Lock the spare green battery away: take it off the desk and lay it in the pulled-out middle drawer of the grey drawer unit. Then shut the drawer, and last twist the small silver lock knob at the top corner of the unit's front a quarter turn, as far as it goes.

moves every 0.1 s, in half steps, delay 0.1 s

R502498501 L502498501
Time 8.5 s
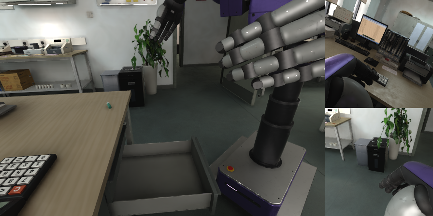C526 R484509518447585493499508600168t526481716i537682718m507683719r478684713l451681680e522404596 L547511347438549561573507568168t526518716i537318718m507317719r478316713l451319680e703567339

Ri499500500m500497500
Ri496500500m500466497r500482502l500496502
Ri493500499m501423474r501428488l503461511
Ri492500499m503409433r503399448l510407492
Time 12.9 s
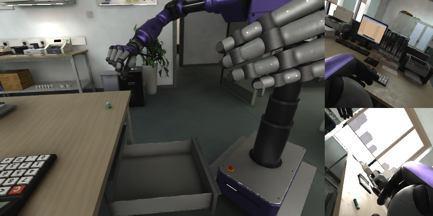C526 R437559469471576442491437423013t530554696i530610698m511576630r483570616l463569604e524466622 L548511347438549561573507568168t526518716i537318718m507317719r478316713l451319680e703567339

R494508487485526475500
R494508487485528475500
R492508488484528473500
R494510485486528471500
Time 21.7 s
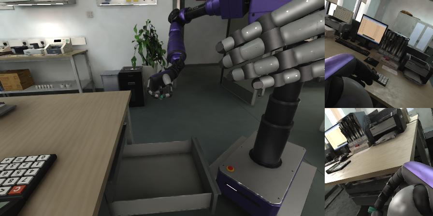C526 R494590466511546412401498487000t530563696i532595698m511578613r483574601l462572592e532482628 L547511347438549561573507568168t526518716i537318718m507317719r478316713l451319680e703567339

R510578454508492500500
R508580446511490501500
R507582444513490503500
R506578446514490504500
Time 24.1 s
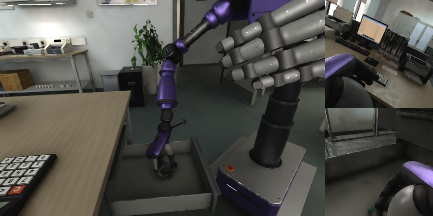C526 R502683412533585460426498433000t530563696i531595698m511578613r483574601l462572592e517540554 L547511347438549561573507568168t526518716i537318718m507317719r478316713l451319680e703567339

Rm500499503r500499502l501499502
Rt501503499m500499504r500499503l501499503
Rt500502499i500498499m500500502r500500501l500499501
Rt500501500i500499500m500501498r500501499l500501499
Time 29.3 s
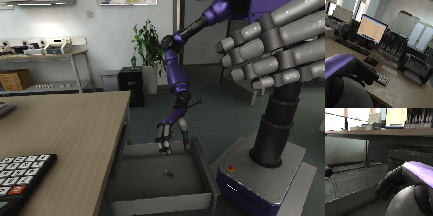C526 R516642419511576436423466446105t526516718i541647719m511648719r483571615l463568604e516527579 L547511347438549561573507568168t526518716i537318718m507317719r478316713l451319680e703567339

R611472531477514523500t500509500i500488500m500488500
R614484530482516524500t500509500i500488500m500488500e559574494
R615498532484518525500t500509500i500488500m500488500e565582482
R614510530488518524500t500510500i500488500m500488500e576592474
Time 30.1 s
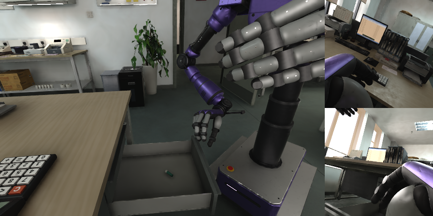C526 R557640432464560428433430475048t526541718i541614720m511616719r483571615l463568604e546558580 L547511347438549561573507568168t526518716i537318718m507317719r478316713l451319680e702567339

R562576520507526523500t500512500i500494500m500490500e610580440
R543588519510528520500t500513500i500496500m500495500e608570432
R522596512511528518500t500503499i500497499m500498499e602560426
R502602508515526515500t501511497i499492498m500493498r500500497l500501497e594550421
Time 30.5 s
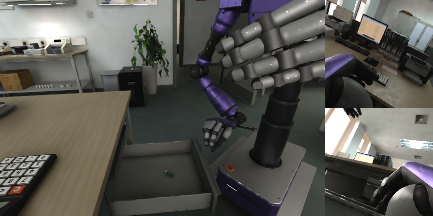C526 R566656437441552439444419485022t527556718i541604720m511604719r483571615l463568604e570575568 L547511347438549561573507568168t526518716i537318718m507317719r478316713l451319680e702567339

R488598503515524510500t500503499i500499500m500499500r500500501l500501500e580538423
R480584502514520504500t500512498i499496499m500497499r500500498l500501498e563526430
R479566500515516500500t501519495i499493498m500494497r500500495l501501496e543516446
R484544501513512496500t499498500i500502500m500501500r500500501l501499501e523508464
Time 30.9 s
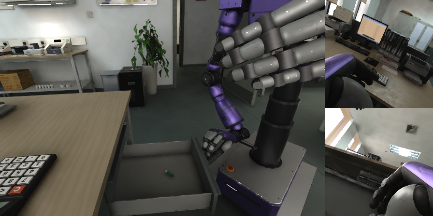C526 R562675438427548451451414489007t527566716i541598718m511600718r483571613l462569602e590585550 L547511347438549561573507568168t526518716i537318718m507317719r478316713l451319680e702567339

R492524500511508495500t499490503i501507502m500505502l500500503e506504484
R498510501i501507502l500500503
R501502502l500500501
Rr500500501
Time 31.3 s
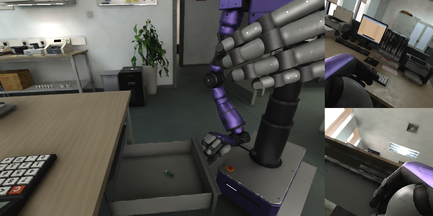C526 R561680439425551457449415487016t526561717i541603719m511603719r483571615l462569604e594586545 L547511347438549561573507568168t526518716i537318718m507317719r478316713l451319680e703567339

hold
Re508500500
Re524502510
Re536504517
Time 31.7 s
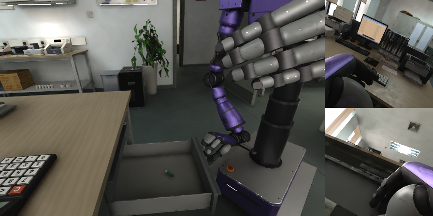C526 R560680439426552457449415487016t526560718i541603719m511603719r483571616l462568604e594586547 L547511347438549561573507568168t526518716i537318718m507317719r478316713l451319680e703567339

Re542504517
Re546504514
Re547504512
Re546504510
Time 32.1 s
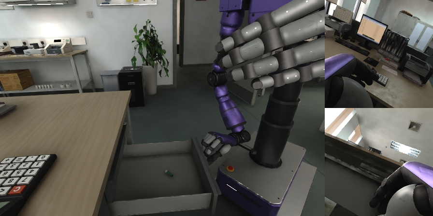C526 R560680438426552458448416486016t526560718i541603719m511603719r483571616l462568604e602586552 L547511347438549561573507568168t526518716i537318718m507317719r478316713l451319680e703567339

Re547502505
Re549502503
Re549500498
Re549500497
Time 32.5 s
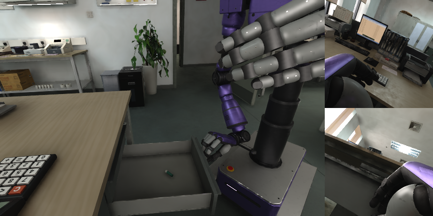C526 R560680439426552458448416486016t526560718i541603719m511603719r483571616l462568604e612586556 L547511347438549561573507568168t526518716i537318718m507317719r478316713l451319680e703567339

Re550500494
Re550500492
Re549498488
Re549498484
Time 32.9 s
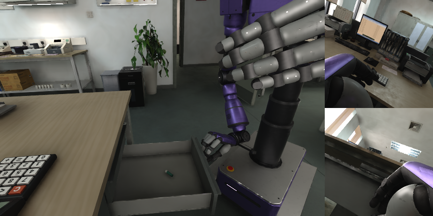C526 R560680439426552457448415486016t526560718i541603719m511603719r483571616l462568604e623586557 L547511347438549561573507568168t526518716i537318718m507317719r478316713l451319680e703567339

Re549498482
Re548498480
Re548496478
Re547496474
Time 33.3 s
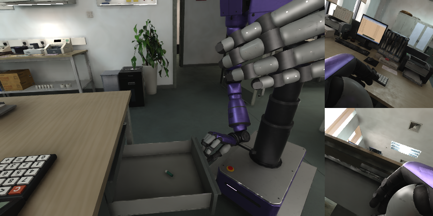C526 R560680439426552457449415486017t526560718i541603719m511603719r483571616l462568604e633584557 L547511347438549561573507568168t526518716i537318718m507317719r478316713l451319680e703567339

Re546496472
Re544496471
R501500502e530498473
R492500500e509502479
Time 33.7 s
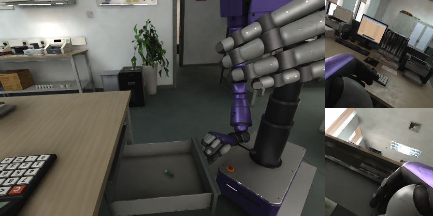C526 R560680439426552457449415486017t526560718i541603719m511603719r483571616l462568604e643583554 L547511347438549561573507568168t526518716i537318718m507317719r478316713l451319680e703567339

R479500500
R466500499
R451498497
R436498495
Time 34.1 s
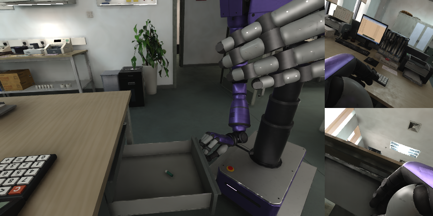C526 R555680438426551457449415487016t526560718i541603719m511602719r483571616l462568604e644583553 L547511347438549561573507568168t526518716i537318718m507317719r478316713l451319680e702567339

R415498493
R400498493
R392498491m501502501
R390496492
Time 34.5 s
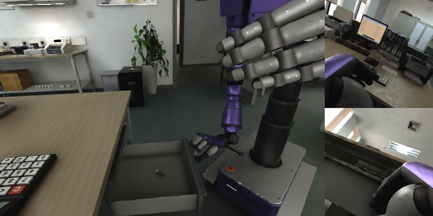C526 R537680437425550457450414487016t526560718i541603719m511602719r483571616l462568604e635585551 L547511347438549561573507568168t526518716i537318718m507317719r478316713l451319680e702567339

R390496494m500503501
R392496493e428508479
R392498493m500504502
R392498493
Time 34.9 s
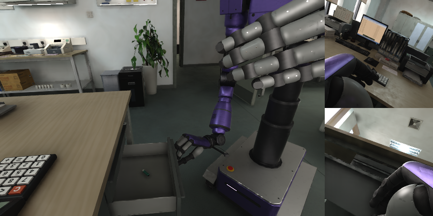C526 R514680435425550457450414487016t526560718i541603719m511602719r483571616l462568604e622587548 L547511347438549561573507568168t526518716i537318718m507317719r478316713l451319680e703567339

R392498493m500504502
R392496493
R394498493m500504502
R392498493m500505502
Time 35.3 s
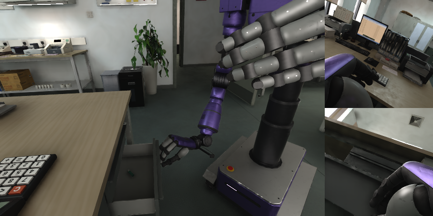C526 R491680434425550456450415487016t526560718i541603719m511602719r483571616l462568604e607588543 L547511347438549561573507568168t526518716i537318718m507317719r478316713l451319680e703567339

R394498493
R394498493
R400496493
R409496495
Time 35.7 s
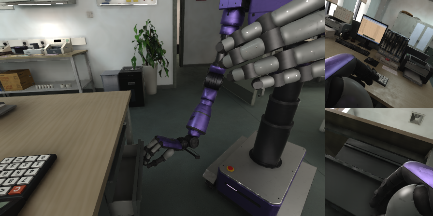C526 R468680432425550456450414488016t526560718i541603719m511603719r483571616l462568604e591586533 L547511347438549561573507568168t526518716i537318718m507317719r478316713l451319680e703567339

R424496495m501505501
R439494497501502498500
R453494497
R462492498
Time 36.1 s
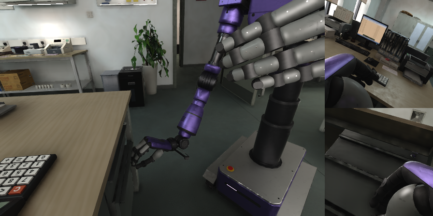C526 R453680431426550456450414488017t526560718i541603719m511604719r483571616l462568604e577582523 L547511347438549561573507568168t526518716i537318718m507317719r478316713l451319680e703567339

R470494498
R477494500502502499500m499497500
R484490501m499498500
R484486501
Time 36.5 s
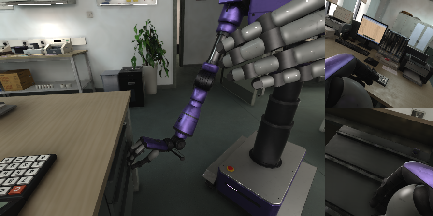C526 R447680430425549456451414488015t526560718i541603720m511601718r483571616l462568604e569578514 L547511347438549561573507568168t526518716i537318718m507317719r478316713l451319680e703567339

R486490502
Rm500506502
Rm500508502
R488490503500498494500m500509503
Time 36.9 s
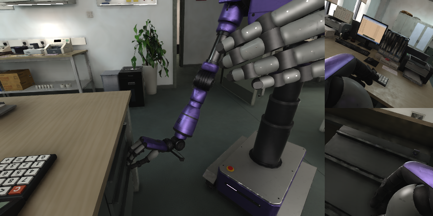C526 R447680430424548457452413488014t526560718i541603719m511597718r483571616l462568604e568576510 L547511347438549561573507568168t526518716i537318718m507317719r478316713l451319680e703567339

Rm500510503
Rm500512503
R488490501m500513504
Rm499513504
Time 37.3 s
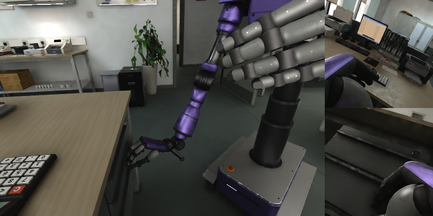C526 R447680431424548457452413487014t526560718i541603719m511598717r483571616l462568604e568577511 L547511347438549561573507568168t526518716i537318718m507317719r478316713l451319680e703567339

Rm499514504
Rm499515505
Rm500515505
Rm500516505
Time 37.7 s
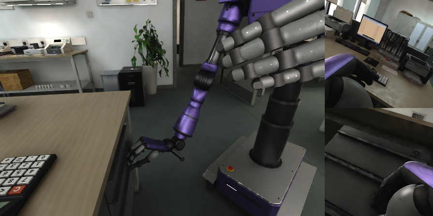C526 R447680430424548457452413487014t526560718i541603720m511599718r483571616l462568604e568577510 L547511347438549561573507568168t526518716i537318718m507317719r478316713l451319680e703567339

Rm500517505
hold
Rm500517506
Rm500518506
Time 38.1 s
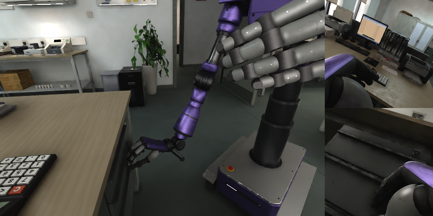C526 R447680430424549457452413487015t526560718i541603720m511600718r483571616l462568604e568577511 L547511347438549561573507568168t526518716i537318718m507317719r478316713l451319680e703567339

hold
Rm500519506
Rm500519507
Rm500520507
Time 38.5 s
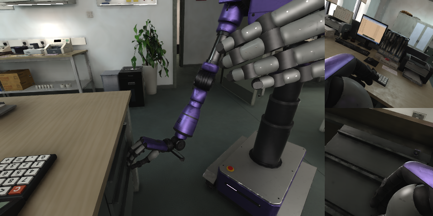C526 R447680430424549457452413487015t526560718i541603719m511601718r483571616l462568604e568577511 L547511347438549561573507568168t526518716i537318718m507317719r478316713l451319680e703567339

R486486502
R490486501498500494500m500521507
R496484501
R504478501499502496500m500521507
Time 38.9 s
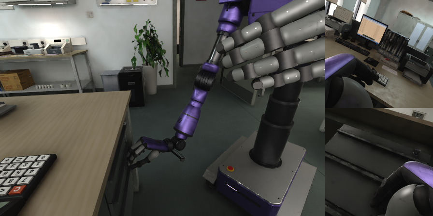C526 R447680430424550458451414488016t526560718i541603720m511602718r483571616l462568604e569578512 L547511347438549561573507568168t526518716i537318718m507317719r478316713l451319680e703567339

R511470501499502498500m501520507
R521458502501502502500m501517506
R533444505499504504500m501512503
R542430509498506507500m501508501
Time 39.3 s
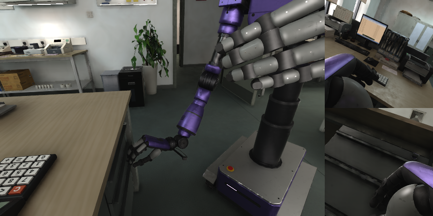C526 R451676431423551461450414488021t526560718i541603720m511612724r483571616l462568604e578582524 L547511347438549561573507568168t526518716i537318718m507317719r478316713l451319680e703567339

R548416516497508511500m500505500
R547408520498510515500m500494498
R544408525497512518500m499487496
R536406525496512522500m500488496e532504512
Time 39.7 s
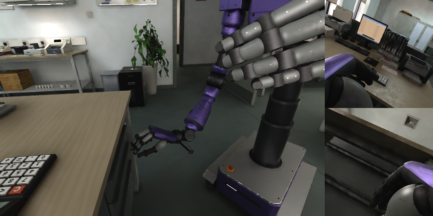C526 R460658435418547467453412491022t526560718i541603719m512613723r483571616l462568604e597587539 L547511347438549561573507568168t526518716i537318718m507317719r478316713l451319680e703567339

R526406526495512526500m500493497e516502504
R514410529494512529500m500497499e501502489
R506414527494514531500e488500479
R495422526495514535500e468500461
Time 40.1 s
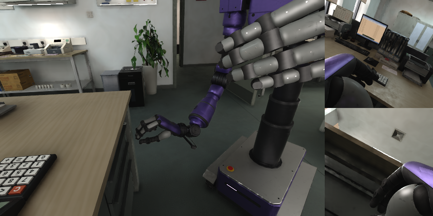C526 R464638441409533474467406496017t526560718i541603720m511604719r483571616l462568604e607588544 L547511347438549561573507568168t526518716i537318718m507317719r478316713l451319680e703567339

R483436521498514536500e449498444
R478458517497514534500e433496432
R474474511498514530500
R477486507500510523500
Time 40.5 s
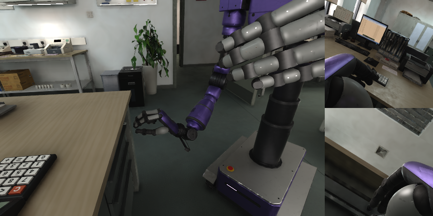C526 R459624446402507484493400500017t526560718i541603720m511603719r483571616l462568604e598587535 L547511347438549561573507568168t526518716i537318718m507317719r478316713l451319680e703567339

R484492502500506515500
R492496502499504504500
hold
R502498499501502498500
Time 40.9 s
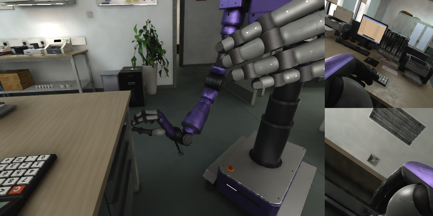C526 R456623446401500487500400500017t526560718i541603720m511603719r483571616l462568604e592586529 L547511347438549561573507568168t526518716i537318718m507317719r478316713l451319680e703567339

R502498501
hold
hold
R500490500
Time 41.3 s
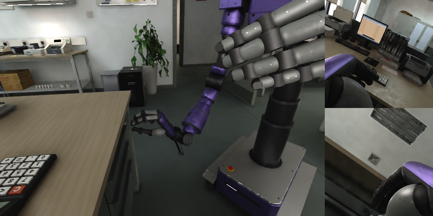C526 R456623446401501487499400500017t526560718i541603720m511603719r483571616l462568604e593586530 L547511347438549561573507568168t526518716i537318718m507317719r478316713l451319680e703567339

R498482499
R491472496
R482466495
R474470495499500502500
